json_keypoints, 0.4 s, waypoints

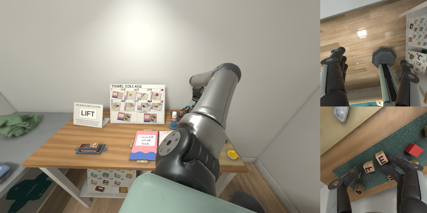R 53 -828 30, -1 -1 -100, 99 -17 -1, 43, tips 0 -38 145, 23 41 147, 0 23 146, -23 102 130. L 552 277 264, 0 0 -100, 0 -100 0, 126, tips 0 76 145, 23 -74 147, 0 -74 147, -23 -74 147. Base. Head -71 33. Camera 81 -87 567, 27 -79 -55, -95 -32 0
{"right": {"points": [53.8, -827.1, 150.4, 21.5, -822.7, 30.7, 83.6, -833.4, 30.1], "thumb": [0.0, -37.7, 144.8], "index": [23.0, 40.6, 146.6], "middle": [0.0, 22.9, 146.3], "ring": [-23.0, 101.6, 130.1]}, "left": {"points": [552.5, 277.0, 383.6, 552.3, 204.1, 263.6, 552.3, 350.2, 263.6], "thumb": [0.0, 75.7, 144.9], "index": [23.0, -74.0, 146.5], "middle": [0.0, -74.0, 146.5], "ring": [-23.0, -74.0, 146.5]}, "base": [0.0, 0.0, 0.000], "head": [-1.240, 0.575]}

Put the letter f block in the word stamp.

{"right": {"points": [53.7, -827.1, 149.9, 27.2, -823.8, 30.1, 77.9, -832.1, 29.7], "thumb": [0.0, -32.7, 144.8], "index": [23.0, 40.9, 146.7], "middle": [0.0, 15.9, 144.3], "ring": [-23.0, 103.2, 128.3]}, "left": {"points": [552.2, 277.1, 383.8, 552.1, 204.0, 263.9, 552.1, 350.1, 263.8]}, "base": [-0.1, -0.1, 0.001]}
